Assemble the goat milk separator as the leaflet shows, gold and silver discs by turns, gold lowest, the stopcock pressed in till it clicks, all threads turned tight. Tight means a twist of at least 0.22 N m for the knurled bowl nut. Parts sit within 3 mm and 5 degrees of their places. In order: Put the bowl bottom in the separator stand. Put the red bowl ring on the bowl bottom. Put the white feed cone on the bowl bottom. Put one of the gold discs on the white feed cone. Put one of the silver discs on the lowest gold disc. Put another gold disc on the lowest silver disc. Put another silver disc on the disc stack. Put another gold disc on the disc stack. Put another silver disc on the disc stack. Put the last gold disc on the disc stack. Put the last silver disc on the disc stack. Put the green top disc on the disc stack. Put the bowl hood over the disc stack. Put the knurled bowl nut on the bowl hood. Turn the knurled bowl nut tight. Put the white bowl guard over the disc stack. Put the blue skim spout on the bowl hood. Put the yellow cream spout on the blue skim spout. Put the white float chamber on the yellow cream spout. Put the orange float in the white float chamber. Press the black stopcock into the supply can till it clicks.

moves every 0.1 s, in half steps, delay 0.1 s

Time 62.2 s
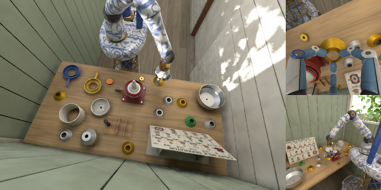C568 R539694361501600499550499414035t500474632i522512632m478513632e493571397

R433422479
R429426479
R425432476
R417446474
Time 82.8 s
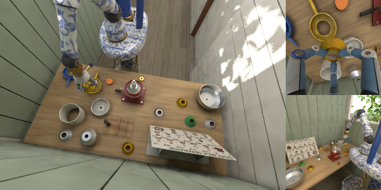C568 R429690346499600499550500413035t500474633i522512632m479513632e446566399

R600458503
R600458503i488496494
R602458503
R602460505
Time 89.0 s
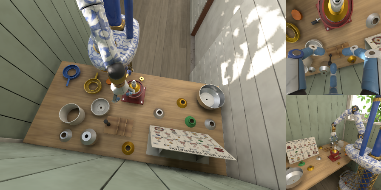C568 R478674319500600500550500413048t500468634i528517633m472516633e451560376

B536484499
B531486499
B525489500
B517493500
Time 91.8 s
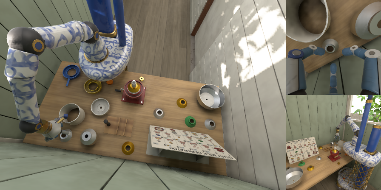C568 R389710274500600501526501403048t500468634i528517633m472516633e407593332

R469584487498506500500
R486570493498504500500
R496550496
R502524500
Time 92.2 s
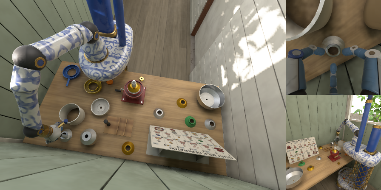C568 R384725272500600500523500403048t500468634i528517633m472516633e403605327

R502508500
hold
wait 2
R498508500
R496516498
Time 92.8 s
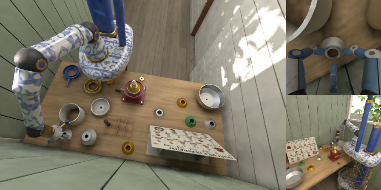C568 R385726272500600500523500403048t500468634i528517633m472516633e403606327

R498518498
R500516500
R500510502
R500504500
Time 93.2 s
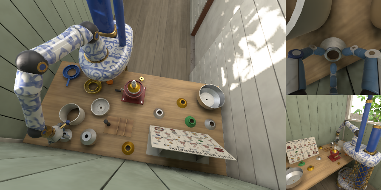C568 R384729272500600500523500403048t500468634i528517633m472516633e402609326

hold
hold
Rt500503499i498498500m502499500
Rt500508499i493495500m507496500
Rt500500499i499499500m501499500
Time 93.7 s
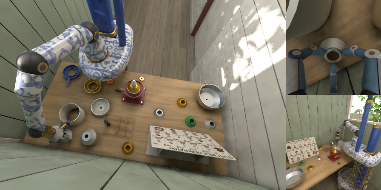C568 R384730272500600500523500403043t500471633i526515633m474515633e402609326

Rt500502498i496498497m504498497
Rm503498497
Rt500506498i494496497m506496497
Ri495497499m505497499
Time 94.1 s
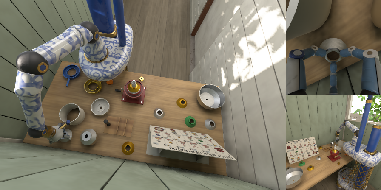C568 R384730272500600500523500403037t500473631i522513631m478513631e402609326

Rt500504500
hold
R500498500
R500482500
R502460500
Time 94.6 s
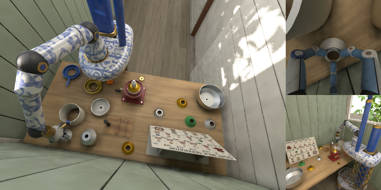C568 R384729272500600500523500403035t500474632i522513632m478513632e403607326

R504428504t500504498i495497497m504497498
R510404507i494497497m505496497
R521394515t500505498i493496497m506496497
R533394522t500505497i492496496m507495496
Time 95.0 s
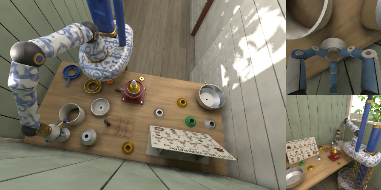C568 R386713273500600499523499403035t500474632i522513632m478513632e406593332

R548402532t500506497
R560414541i491495495m508495496
R575430550t500507496i490495494m509494495
R583444556
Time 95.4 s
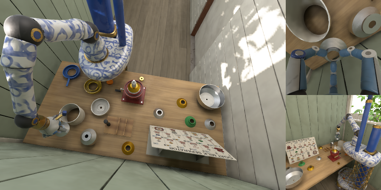C568 R397693280500600499523499403035t500474632i522513632m479513632e414577342

R589458560
R591468562
R593476563
R593478565
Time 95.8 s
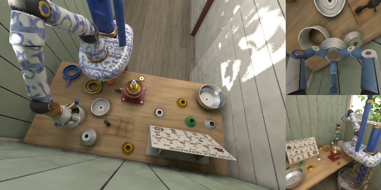C568 R415685293500600499523499403035t500474632i522513632m479513632e424566353

R595478565
R595478563
R595480563
R593480563
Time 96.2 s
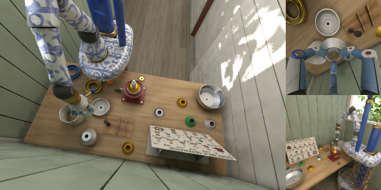C568 R435681306500600499523499403035t500474632i522513632m479513632e433559364

R593478565502500500500
R595478565
R595480563
R593480563
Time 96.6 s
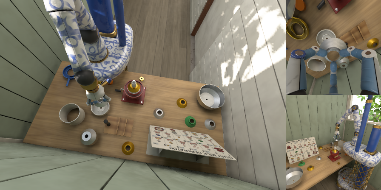C568 R455676320499600499523499403035t500474632i522513632m479513632e439555375

R595480565
R597480565
R595486565i489496494
R595492563
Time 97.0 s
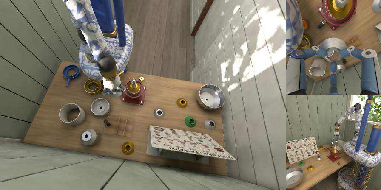C568 R475672333499600499523499403035t500474632i522513632m479513632e442553383

R593498561
R589502560
R570502547
R548502534
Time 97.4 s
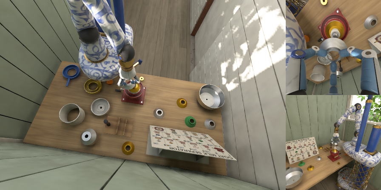C568 R493672345499600499523499403035t500474632i522513632m479513632e447554382

R525502517
R510500506t500505498i492498496m506495497
hold
hold
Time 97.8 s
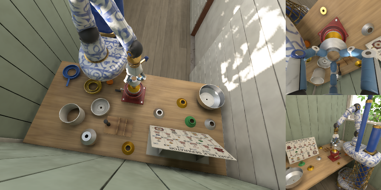C568 R498672349500600500523500403035t500474632i522513632m478513632e448554382

hold
R500518500
R500538500
R500554500
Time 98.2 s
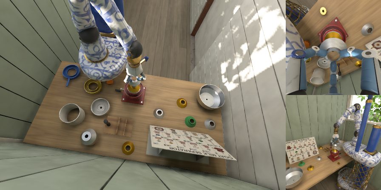C568 R498675349500600500523500403035t500474632i522513632m478513632e450555379

R500560500t500505497i491497495m508495495
R500564502t500506497i491496495m509494495
R500562500t500507496i490495494m510494494
R500554500
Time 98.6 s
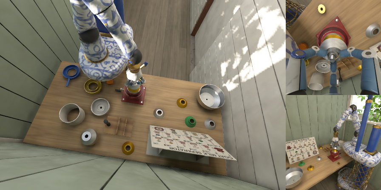C568 R498688349500600500523500403035t500474632i522514632m478513632e457560370

R500542500
R500522500
R500506500t500505497i491496495m508495495
Rt500505498i492497496m507495496
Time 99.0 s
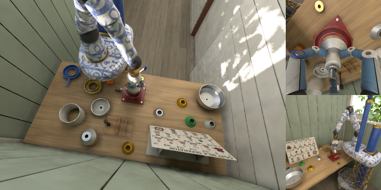C568 R498694348500600500523500403035t500474632i522513632m478513632e460562367

Ri491496496m508495496
Rt500506497i490496495m509494495
Rt500507497i490495495
Rt500505498i492496496m507495496
Rt500502499i497499499m503498499
Rt500499500i501500500m499500500
Rt500498500i501501500m499501500
Rt500497500i502501500m498501500
Rt500497500i503502500m497502500
Rt500495501i505503501m495503501
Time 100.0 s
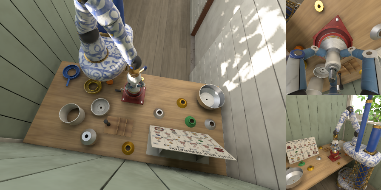C568 R498695349500600500523500403040t500471632i523514632m476514632e461562367

Ri504502501
R500496500i503501501
R500474500
R500446500
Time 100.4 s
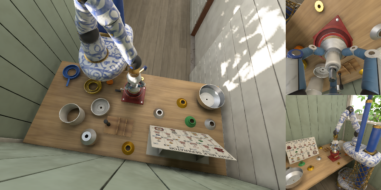C568 R498693349500600500523500403048t500467633i527516633m473516633e459561368

R500420498
R500408490
R496420460
R494442428
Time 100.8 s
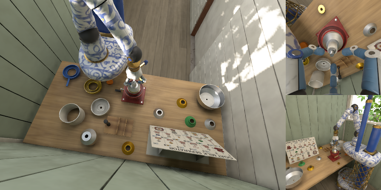C568 R498676345501600499523499403048t500467633i527516633m473516633e450556378

R493474402
R491500394
R489520392
R491530394
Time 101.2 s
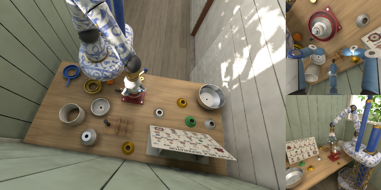C568 R496674324500600500523500403048t500467633i527516633m472516633e450559367

R491540398
R491548400
R491554402
R491558406
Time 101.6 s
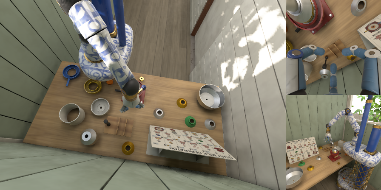C568 R494683303500600501523501403048t500467633i527516633m472516633e453569351

R491560408
R491562408
R491562406
R491560408
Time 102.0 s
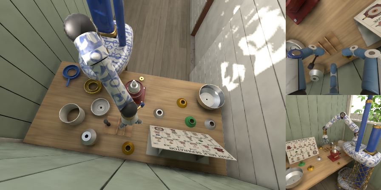C568 R492696284500600501523501403048t500467633i527516633m472516633e455583336

R493560408
R493562408
R491564408
R492564410
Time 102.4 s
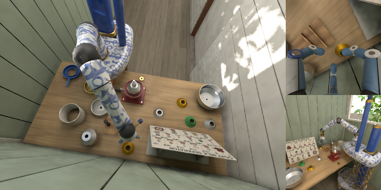C568 R491708265500600501523501403048t500467633i527516633m472516633e457603324

R494570422
R495576438
R496566460
R499550480
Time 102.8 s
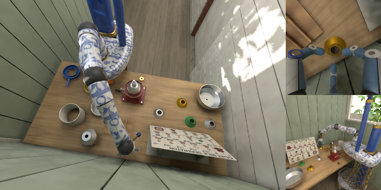C568 R489722251500600501523501403048t500467633i527516633m472516633e459626318

R502528494
hold
hold
hold
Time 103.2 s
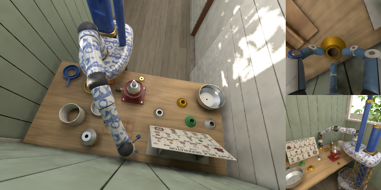C568 R489726251500600500523500403048t500467633i527516633m472516633e459629318

hold
R500508500
R500518500
R500520500
R500518500
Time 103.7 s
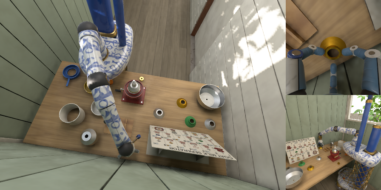C568 R489728251500600500523500403048t500467633i527516633m472516633e459632318

R500510500
hold
hold
hold
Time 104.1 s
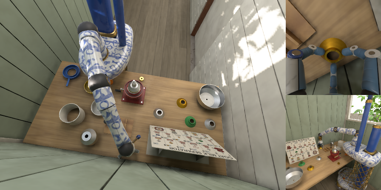C568 R489730251500600500523500403048t500467633i527516633m472516633e460633318

Rt500506500i495497500m505497500
Rt500511500i491495500m509494500
Rt500502499i497498499m502498499
Rt500501498i497498497m503498497
hold
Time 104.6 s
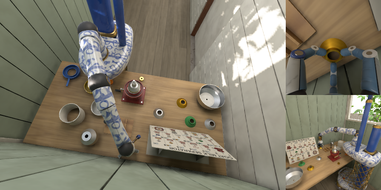C568 R489730251500600500523500403039t500472633i524514633m476514633e460633318

Rt500505498i494496498m506497498
Rt500505499i495497499
hold
hold
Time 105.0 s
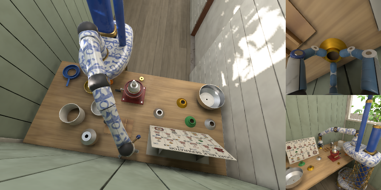C568 R489730251500600500523500403036t500473632i522513631m478513631e460632318

R500484500
R500464504
R501438516i495497498m505497498
R504422536t500504498i494497497m506496497
